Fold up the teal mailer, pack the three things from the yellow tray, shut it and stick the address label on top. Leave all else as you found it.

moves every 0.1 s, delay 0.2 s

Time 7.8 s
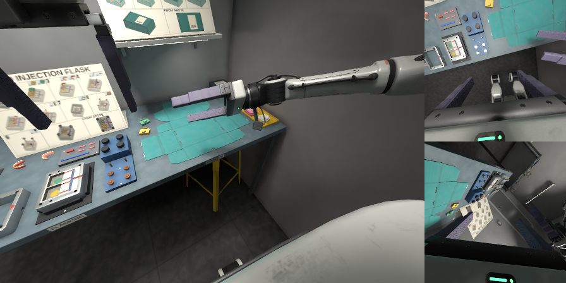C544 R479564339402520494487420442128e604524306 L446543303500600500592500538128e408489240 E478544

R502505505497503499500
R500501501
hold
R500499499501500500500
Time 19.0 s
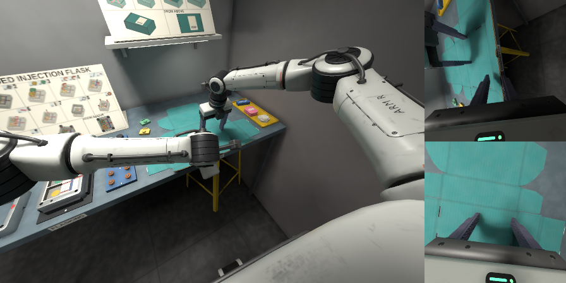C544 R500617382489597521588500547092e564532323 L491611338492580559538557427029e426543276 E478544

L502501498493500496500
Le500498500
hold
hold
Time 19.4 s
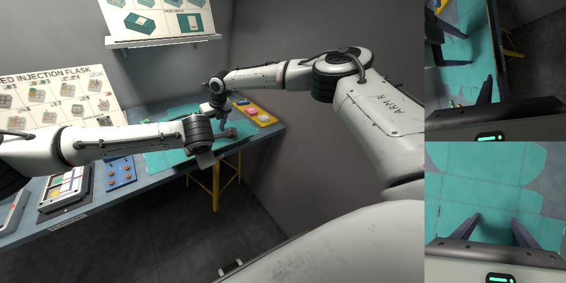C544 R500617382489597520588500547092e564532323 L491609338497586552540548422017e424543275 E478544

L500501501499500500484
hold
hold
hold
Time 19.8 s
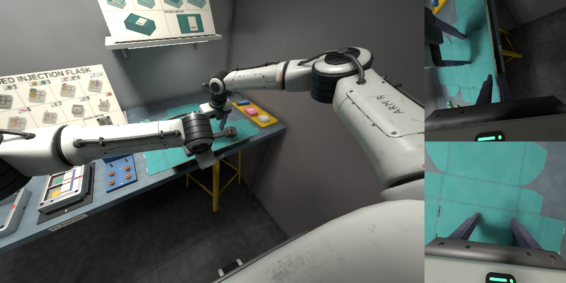C544 R500618382489597520588500547092e564532323 L491610338497586550540547422017e424543275 E478544

hold
L500501501500500500500
hold
hold
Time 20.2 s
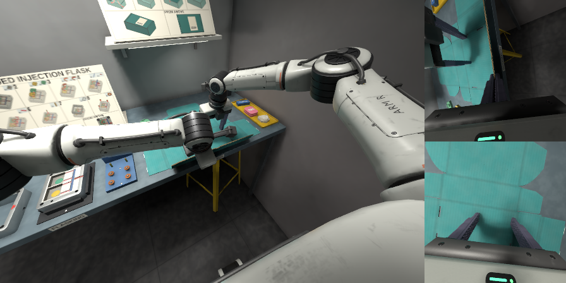C544 R500618382489597520588500547092e564532323 L491610338497586551540547422003e424543275 E478544

hold
hold
L500502502
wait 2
R503501496 L499502504494500497500
R504485496 L497501506489500494500
R502466499499499500500 L496501507485500492500
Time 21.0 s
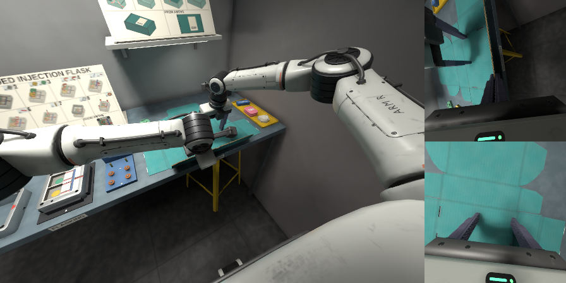C544 R501618382489597520588500547092e564532323 L491610338497586550541547422003e425543275 E478544

R503454500499498501503 L497501504484500492500
R510459500498494503503e516483494 L501501498484500492500
R518468500497490506504 L506502490485499492500
R523478500496487507500 L511502483486499493500
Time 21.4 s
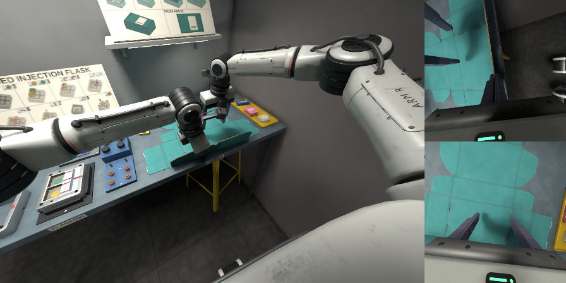C544 R502603380488598518587501550092e567527322 L490609341507595531544525414003e425544275 E478544

R524485500496485508500 L513502480487500493500
R524489501496485508500 L513503480490500494500
R524490501495486508505 L513503479493499496500e500503500
R524489501495486508500 L512506480e499502500
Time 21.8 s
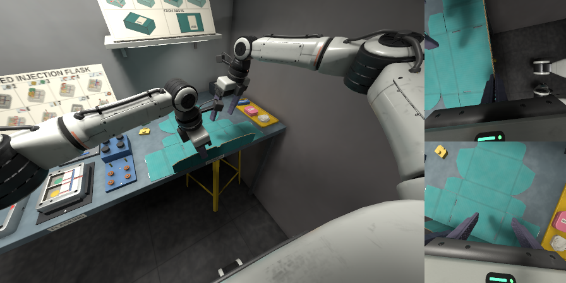C544 R512594380475596509574513566096e578525319 L493608334516598515547506412003e426546275 E478544

R524489501496485508500 L509510485e501504501
R523490501496486508500 L506514490
R522491501496487507503 L502516496
R517493501497489505500 L499515500
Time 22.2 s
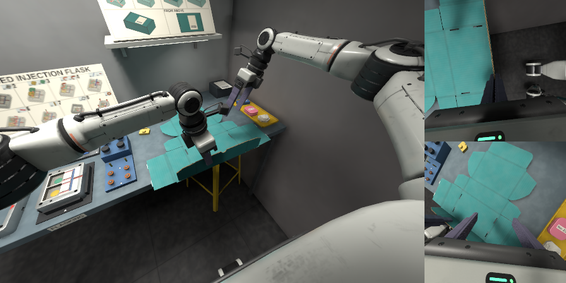C544 R523588381462592496556526579101e584529318 L498609328518598512547502412003e426546275 E478544

R512494501498492504500 L498514501
L497513503
R502500500 L497512505
L497511505
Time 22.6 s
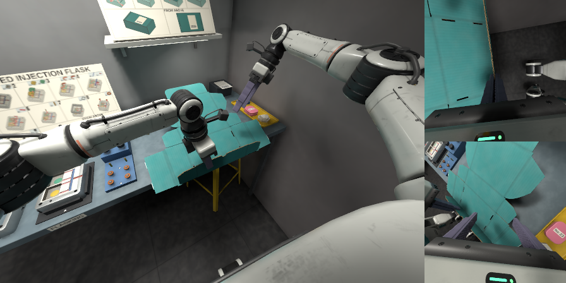C544 R530585381456589486542534584104e582531319 L498614328518598511547501412003e426548275 E478544

R500500501500500500500 L496510506
L496509506
L496508505500500500500
hold
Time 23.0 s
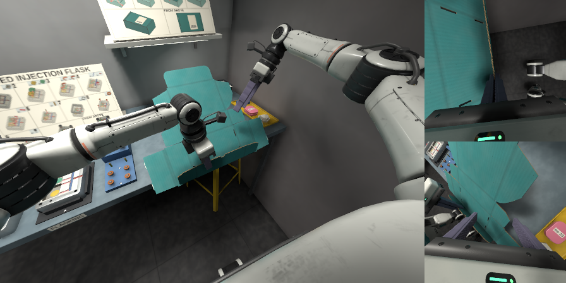C544 R530585381456589486541534584104e582531319 L497616329518598510547500412003e427550275 E478544

R500502501
L497506504
hold
hold
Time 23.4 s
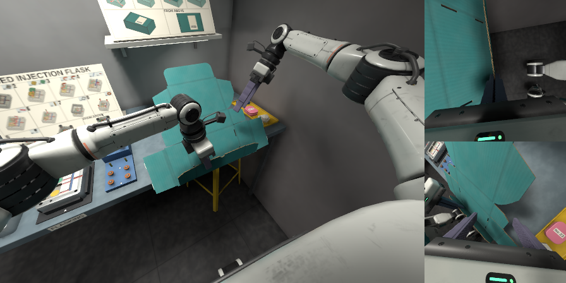C544 R530585381456589486541534585104e582531320 L497617330518598510547500412003e427551275 E478544

hold
R500501502
R500502502
hold
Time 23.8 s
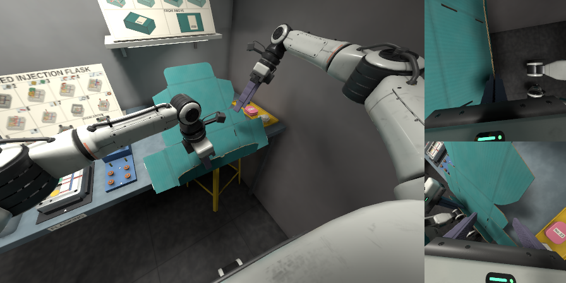C544 R530585381456589486541534585104e582532319 L497617330518598510547500412003e427551275 E478544

hold
hold
hold
R495511498496500498500
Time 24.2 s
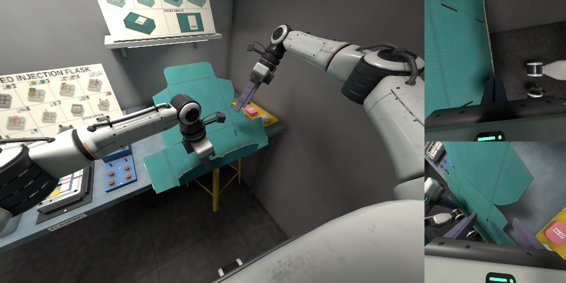C544 R530585381456589486541534585104e581532320 L497617330518598510547500412003e427551275 E478544

R489521495492500496500
R486527493490500494500
R488525493490500494478
R499514492493500496500
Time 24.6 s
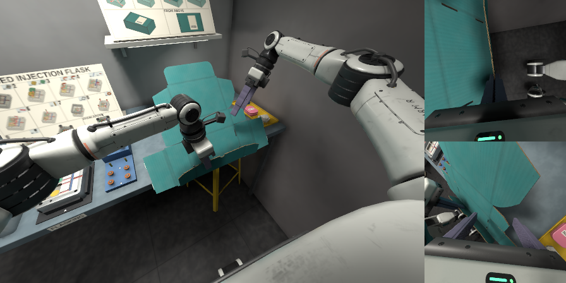C544 R527591380460589479543539582104e576534321 L497617330518598510547500412003e427551275 E478544

R509501492497500498460
R515494493499501499460e522491496
R513494493499500500460
R510495491500500500460
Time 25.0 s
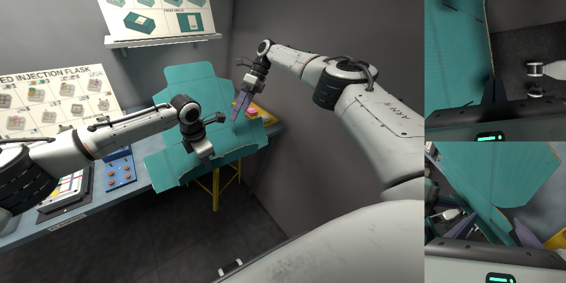C544 R527595376464589472545543578096e569537323 L497617330518598510547500412003e427551275 E478544

R505497488500500500460
R502499488500500500471
R500500490
R500500495
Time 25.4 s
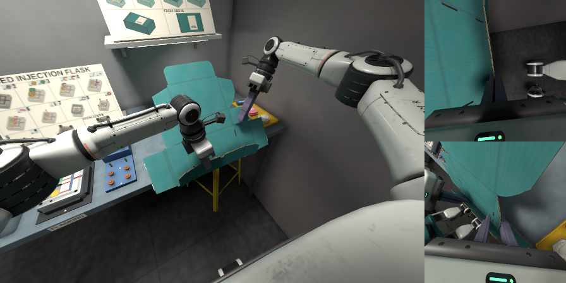C544 R531593372464589472545543578018e579534320 L497617330518598510547500412003e427551275 E478544

R500500499499500500483
R502502503
R501503504
hold
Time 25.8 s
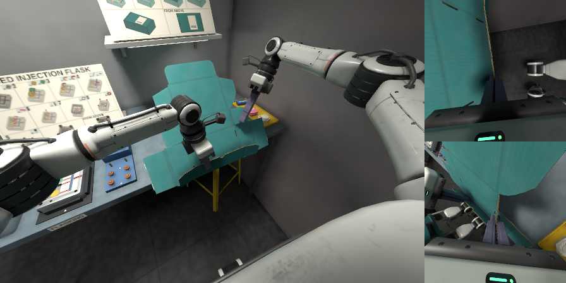C544 R532593370465589472546543578003e583533319 L497618330518598510547500412003e427551275 E478544

hold
hold
R500502503503502500500 L498502502
R498504504506504500500 L499501501
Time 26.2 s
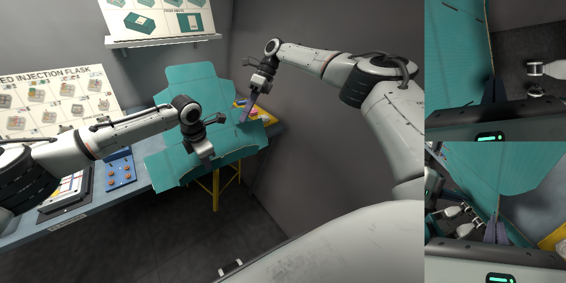C544 R532594370465589471545543578002e581534320 L497618330518598509547500412003e428551275 E478544

R498505504508505500500 L499500500
R497506505508506500500 L500499499501500500500
R497508505509507500500 L500498499
R496509505511508500500e523496489 L500497498
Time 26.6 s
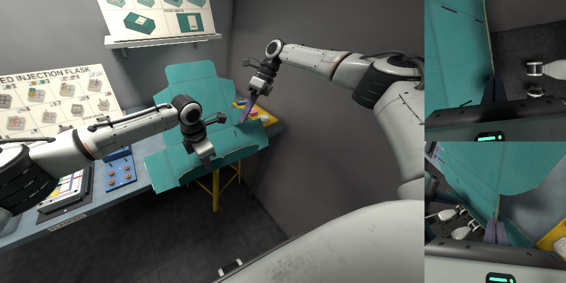C544 R531595371464591480549537579002e587534318 L497617329518598510547500412003e427551275 E478544

R496511505512508500500 L500496498
R496512505512508501500 L501495498501500501500
R496512504512508501500 L501494497
R496513504512509501500 L501494497
